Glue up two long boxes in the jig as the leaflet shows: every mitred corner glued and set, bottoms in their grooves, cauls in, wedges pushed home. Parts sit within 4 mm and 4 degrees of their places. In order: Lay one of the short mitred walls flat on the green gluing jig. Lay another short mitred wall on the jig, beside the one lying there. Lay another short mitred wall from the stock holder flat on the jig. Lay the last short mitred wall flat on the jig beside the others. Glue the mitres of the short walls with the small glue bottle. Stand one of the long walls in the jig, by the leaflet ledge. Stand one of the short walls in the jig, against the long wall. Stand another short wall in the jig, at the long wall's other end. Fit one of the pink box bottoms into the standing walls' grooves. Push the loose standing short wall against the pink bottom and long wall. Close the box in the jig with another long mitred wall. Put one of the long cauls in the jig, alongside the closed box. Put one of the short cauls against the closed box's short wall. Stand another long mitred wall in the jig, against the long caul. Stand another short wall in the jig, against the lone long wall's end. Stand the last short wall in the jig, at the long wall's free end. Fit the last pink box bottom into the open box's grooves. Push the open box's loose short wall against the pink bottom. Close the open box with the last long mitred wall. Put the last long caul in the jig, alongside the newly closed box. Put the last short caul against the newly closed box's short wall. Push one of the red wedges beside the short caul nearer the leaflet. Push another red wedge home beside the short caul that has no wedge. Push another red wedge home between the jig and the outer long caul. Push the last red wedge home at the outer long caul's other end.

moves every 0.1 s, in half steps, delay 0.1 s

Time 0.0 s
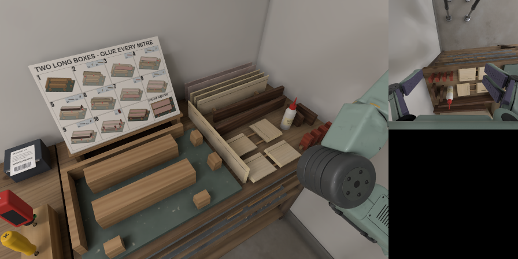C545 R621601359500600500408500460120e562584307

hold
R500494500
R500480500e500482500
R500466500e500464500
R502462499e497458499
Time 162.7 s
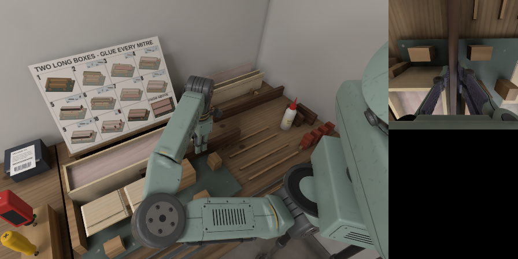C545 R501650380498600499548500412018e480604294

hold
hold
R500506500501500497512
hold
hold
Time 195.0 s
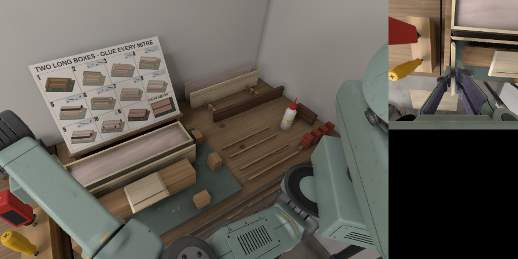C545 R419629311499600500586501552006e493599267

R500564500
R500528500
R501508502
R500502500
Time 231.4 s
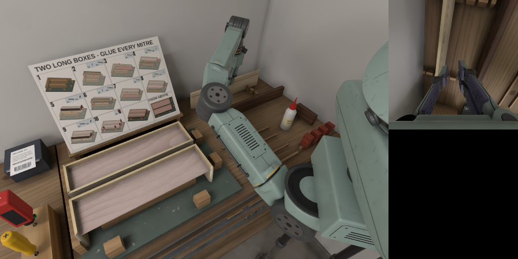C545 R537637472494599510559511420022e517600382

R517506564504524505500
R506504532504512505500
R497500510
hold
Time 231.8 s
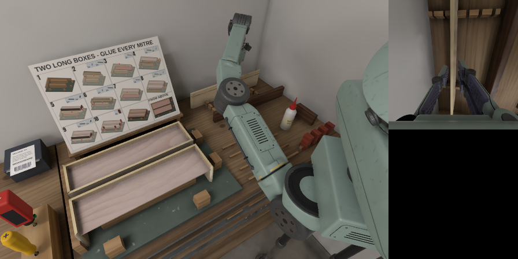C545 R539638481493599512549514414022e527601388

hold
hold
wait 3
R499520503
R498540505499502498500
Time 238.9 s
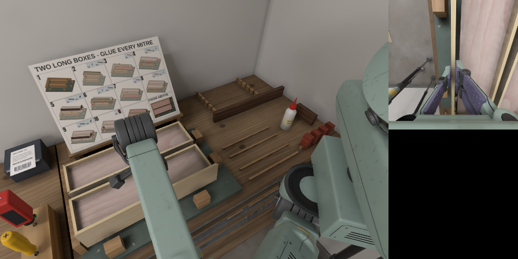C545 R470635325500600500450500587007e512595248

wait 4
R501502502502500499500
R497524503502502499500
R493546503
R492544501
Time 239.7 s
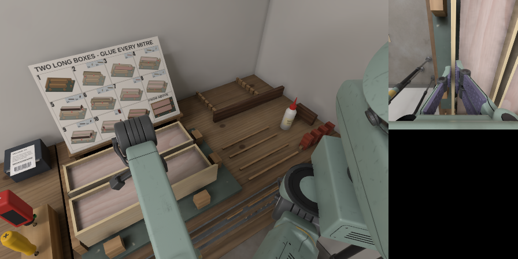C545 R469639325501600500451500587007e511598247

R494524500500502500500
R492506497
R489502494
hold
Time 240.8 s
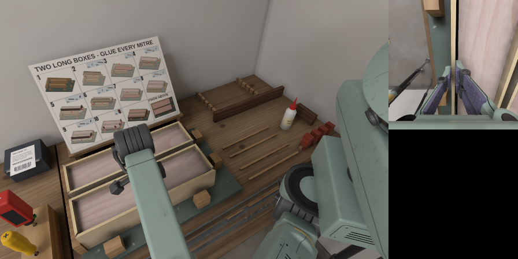C545 R468642325501600501452500588007e510599247

R497506497
R494506496
hold
R494506496
hold
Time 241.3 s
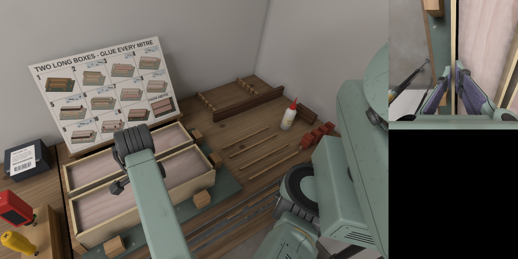C545 R468642325501600501452500588007e510599247

hold
R496502501500498500500
R498500505500496500500
R497500508
R496500506
hold
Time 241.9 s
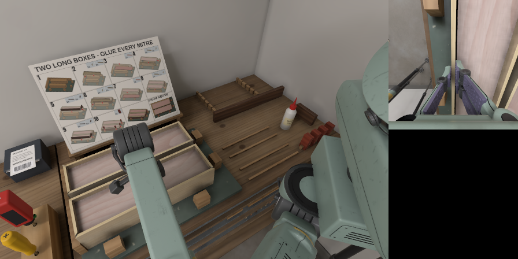C545 R467642326501600500450500587007e509598248

R495500504
R494500507503500501500
R493500509
R495500509
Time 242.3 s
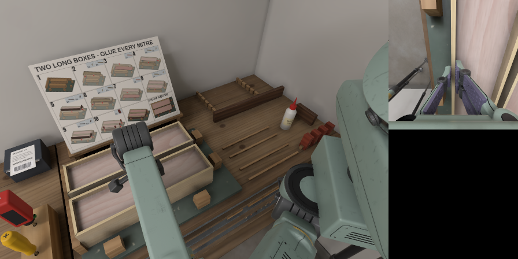C545 R467642327501600501450500587007e509598249

R496500506
R497500503
R500500500500500500500
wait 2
R501502502500500500510
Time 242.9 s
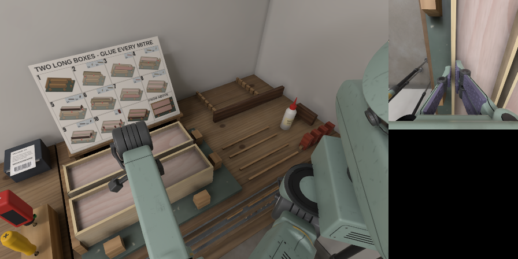C545 R467642327501600500450500587007e509598249

R501502502500500500508
R500500500
hold
hold
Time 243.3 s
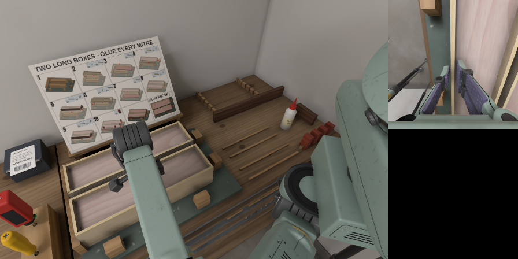C545 R467642327501600500450500587015e509598249

hold
R501464504500502500500
R506430509500506500519
R523420532500522500500
R542436557500538500500
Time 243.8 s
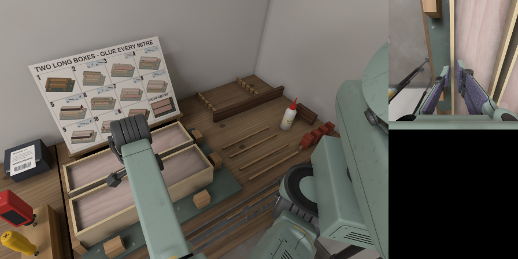C545 R469631330501600501456500590019e508593252

R556466577500554500500e462490545
R564494586500560500500e453502551
R568512591500564500500e449506557
R569516593500564500500e448506564
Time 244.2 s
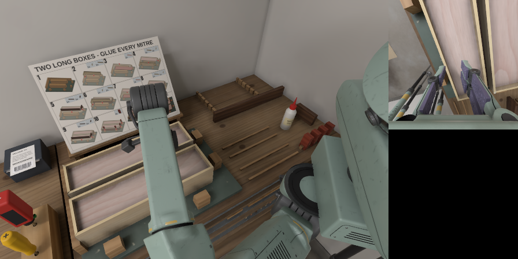C545 R479628344500600500489500599034e500592262

R572516594500566500500
R568514591502564499500
R568514589502562499500
R566514590502562499500
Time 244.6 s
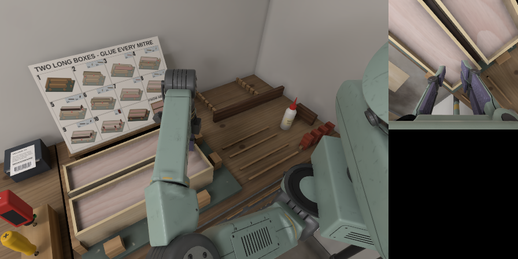C545 R494631363500600500535500594034e490592278

R568514591502562499500
R568516591502564499500e466510608
R568514589502564499500e472512612
R568514591502564499500e480512618
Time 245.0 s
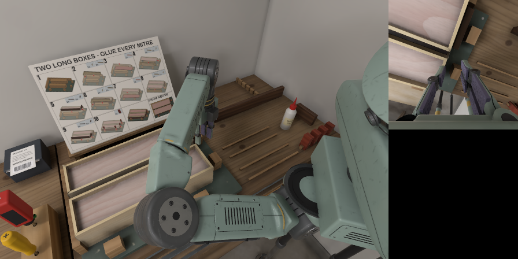C545 R508634382500600500573500569034e483593301

R567514592500562500500
R569516593502564499500
R569514593502564499500
R568514591502564499500
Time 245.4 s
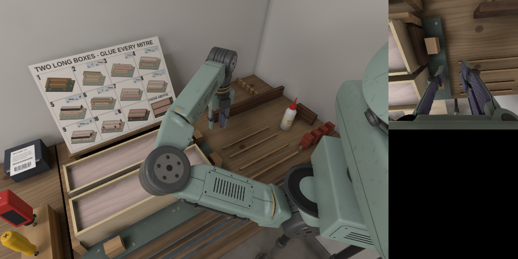C545 R524637403500600499597500524034e483595325

R567514592502564499500
R567514592502562499500
R566514590503562501500
R568514591503564501500
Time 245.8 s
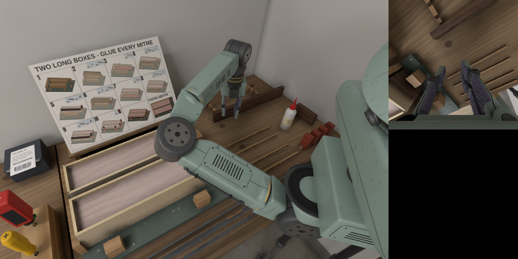C545 R536639420501600499599499484034e489598349

R566514590502562499500
R565516593502562499500
R564516591502562499500
R566514590502562499500
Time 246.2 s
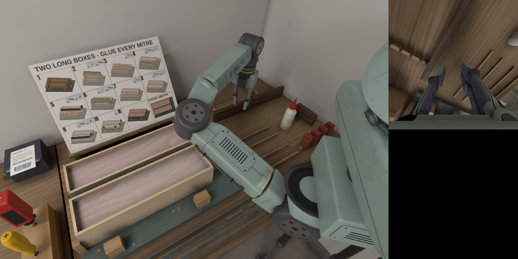C545 R550643439500600499582499442034e501602370

R563514587504560500500
R558512580504554500500
R537508556503538501500
R517504528502518499500
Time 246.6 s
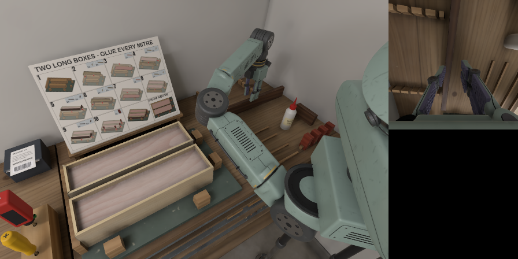C545 R563645455500600499552499415034e516605383

hold
R496500501502500499500
hold
hold
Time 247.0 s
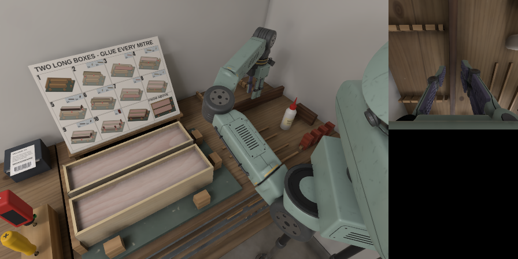C545 R564646457500600500548500412034e516605384

hold
R500500500
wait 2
R500518500
R501534502
R501540502
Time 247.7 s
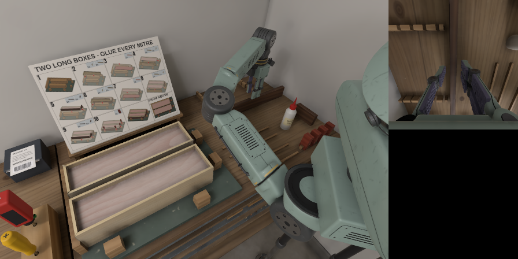C545 R564648457500600500548500412034e515607384

R500532500
R500522500
hold
R500502500
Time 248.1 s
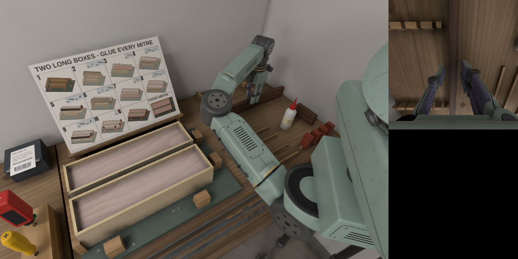C545 R564654457500600500548500413034e514609384

hold
R500500500500500500466
hold
hold
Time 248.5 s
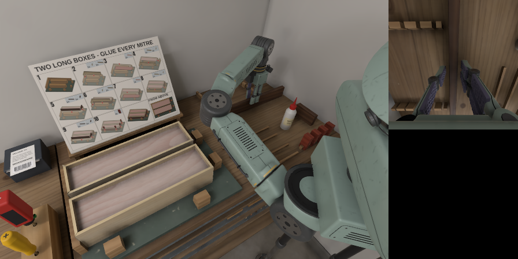C545 R564654457500600500548500412027e514609384

hold
hold
hold
hold
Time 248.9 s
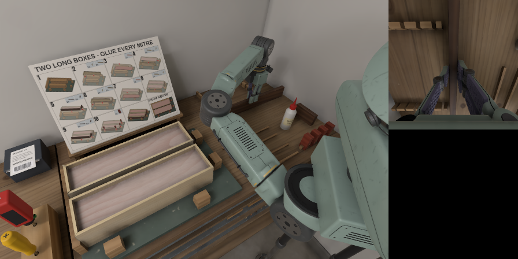C545 R564654457500600500548500412018e514609384

hold
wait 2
R500494500
R499484498
R499460496
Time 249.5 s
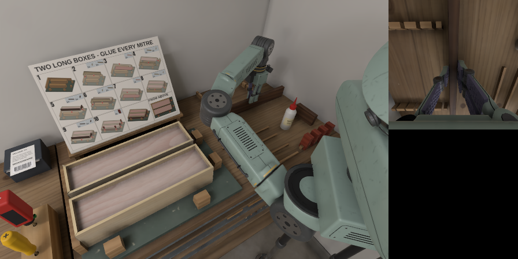C545 R564653457500600500548500413018e514609384

R494436490
R479418469e484470476
R464414448503500501500
R450424427503500503500
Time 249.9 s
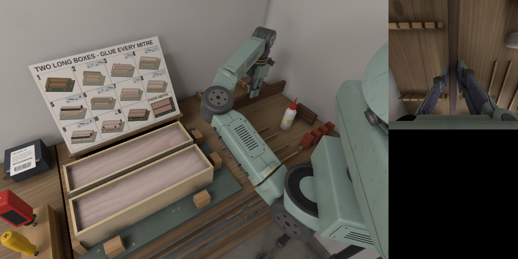C545 R560638452500600501548501412018e511602379

R443438417
R441454411501500502500
R440462410503500501500
R437468407503500501500
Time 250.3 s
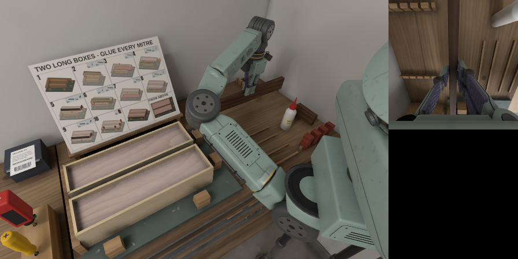C545 R549628434498600504548504413018e498597364

R434472406501500502500
R436476405501500502500
R436478405501500504500e457482392
R436480405503500503500e462482384
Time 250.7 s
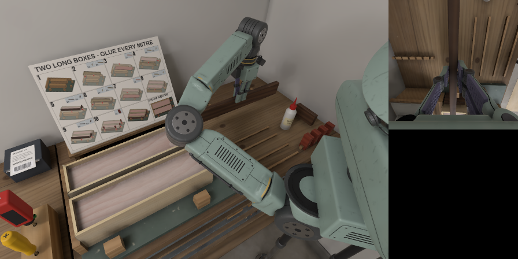C545 R537623417497600506548507413018e487596343

R436482403
R433486402503498501500e472502380
R434490406e485496377
R436488403501498504500e496490366
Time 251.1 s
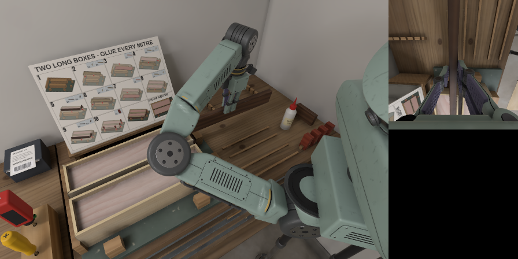C545 R524620397496599509549510413018e482595319

R436488403501500504500e503498367
R434488404503500503500e513500366
R436490403e523504368
R433490402503498501500e537500365
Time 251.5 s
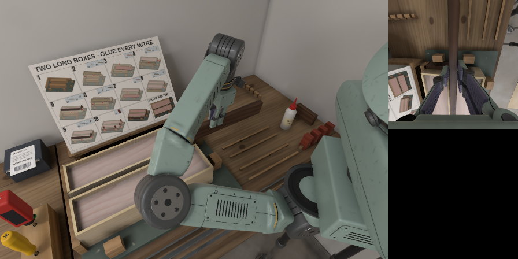C545 R510618378494599512548513413018e484595291

R436490403503500501500e548500371
R434490406503500503500e556502381
R434490404e563504387
R436490405503498503500e568502400
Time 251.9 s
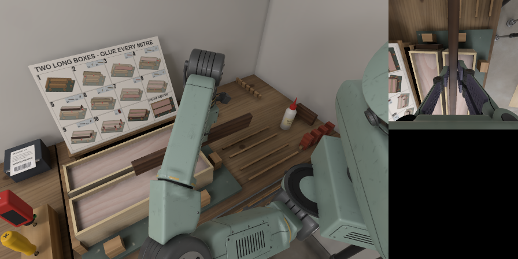C545 R497616358493599514548516414018e495596266

R435488401503498503500e567508409
R436490403503498503500e567510420
R434492406e564506434
R434498406503498503500e571500440
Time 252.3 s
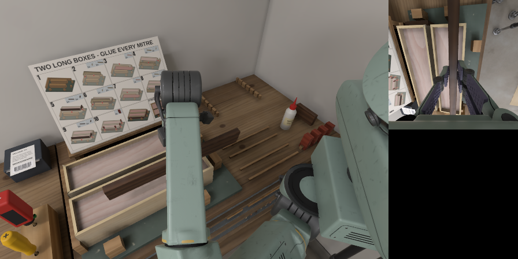C545 R482614335491598517548519415018e508598249

R438510408e562510445
R452544429e556516452
R466578451501500502500e542532460
R484600476e525548466
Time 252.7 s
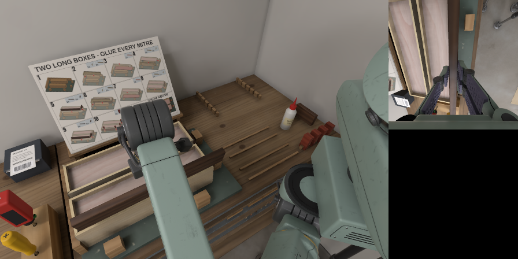C545 R472620321490598518548521415018e520602239

R495596493e510550477
R501564502
R501530502
hold
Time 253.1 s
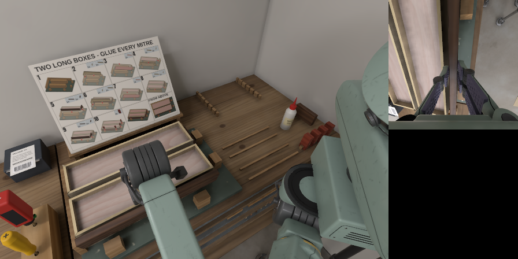C545 R471637319490598519548521415018e521609236

R500500500
hold
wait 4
R525500514
R550500529
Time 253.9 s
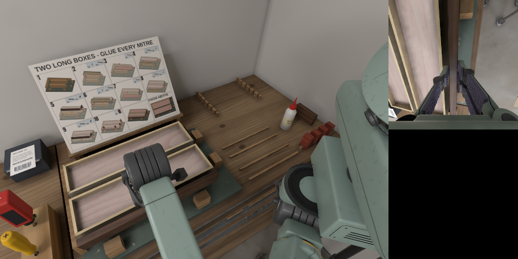C545 R471637319490598519548521415018e521609235

R564498537501500502500
R558502533
R535520523
R511538513502500499500
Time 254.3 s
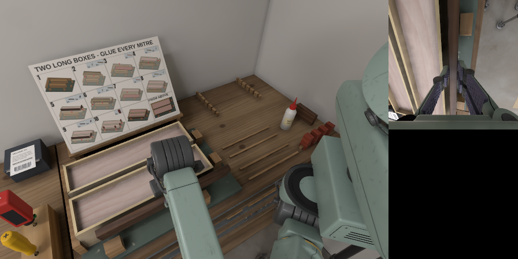C545 R484639327488598519548522415018e522608235

R498550505
R497548503
R499534503
R501520502
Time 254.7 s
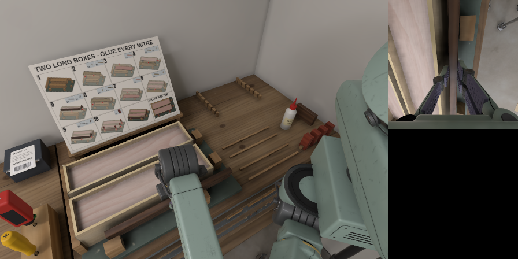C545 R483648328489597519548522415018e521613234

hold
hold
hold
R500500500500500500510
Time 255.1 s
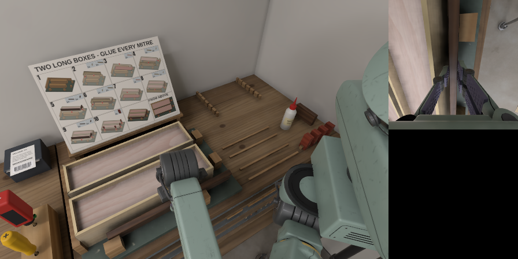C545 R483649328489597520548522415018e521613234

R500500500500500500504
hold
hold
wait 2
R500500500500500500478
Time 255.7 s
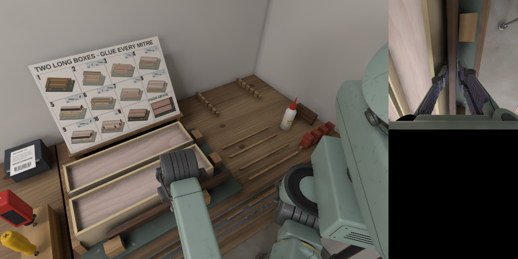C545 R483649328489597520548523415022e521613234

hold
hold
hold
hold
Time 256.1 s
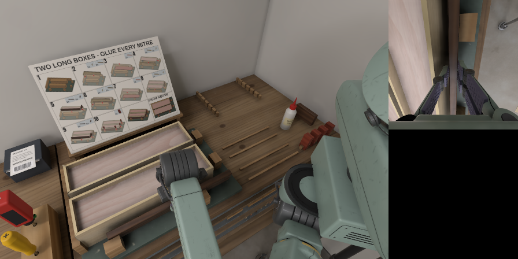C545 R483649328489597520548523415018e521613234

hold
hold
hold
R497498499
R492496497
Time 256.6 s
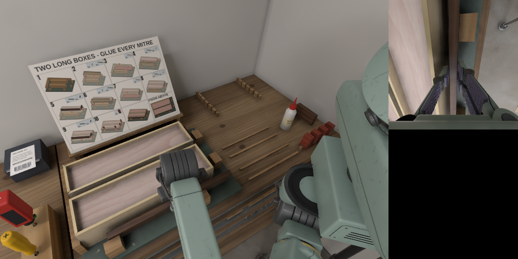C545 R483649328489597519549522415018e521613234

R475494486
R455496475
R444498468
R445498470
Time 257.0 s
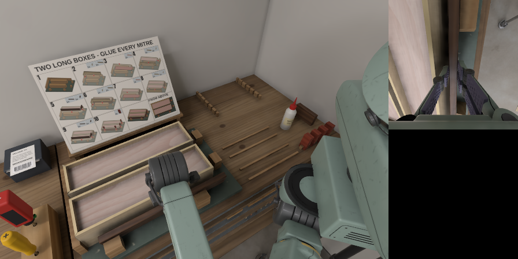C545 R475649323489597520548522415018e521615234

R463498478
R483500490
R497502497
R500502500
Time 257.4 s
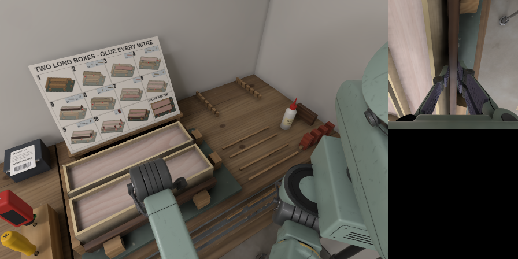C545 R470649320489597519548522415018e521616234

hold
hold
R500500500500500500510
R500500500500500500504
hold
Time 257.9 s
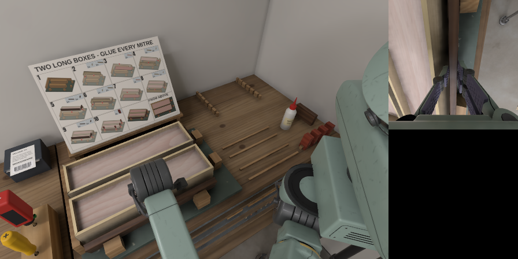C545 R470649320489597519548522415022e521616234

hold
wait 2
R503478497
R505456491
R506442489
